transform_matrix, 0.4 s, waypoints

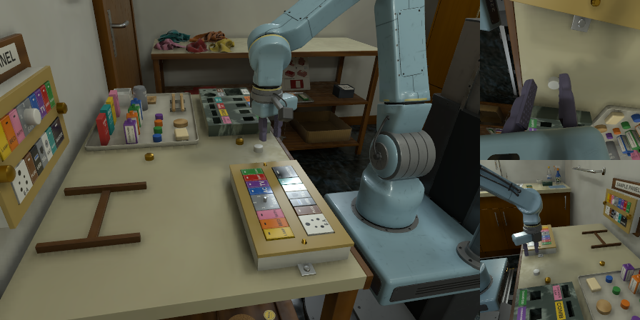R 382 -69 73, -2 0 -100, 92 39 -1, 32. Camera 576 600 388, -17 -86 -48, -98 19 2
matrix: -0.386 0.922 -0.016 0.382 0.922 0.387 0.002 -0.069 0.008 -0.014 -1.000 0.073; gripper: 0.032

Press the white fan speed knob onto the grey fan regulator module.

matrix: -0.500 0.866 -0.002 0.391 0.866 0.500 -0.005 -0.121 -0.003 -0.004 -1.000 0.044
